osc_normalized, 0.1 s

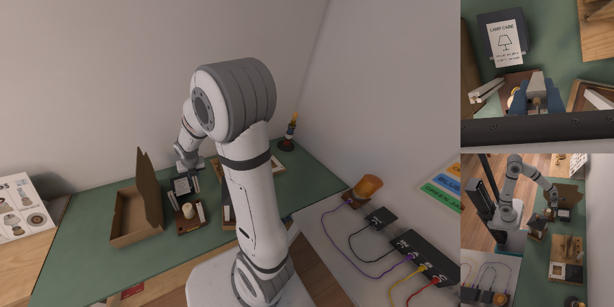R 502 92 231, 23 -2 -97, -8 -100 0, 21. Base. Camera 0 117 799, 68 -29 -67, -39 -92 0

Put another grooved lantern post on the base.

[-0.017, 0.019, -0.096, -0.001, 0.014, 0.028, 1.00, 0.000, 0.000, 0.000]
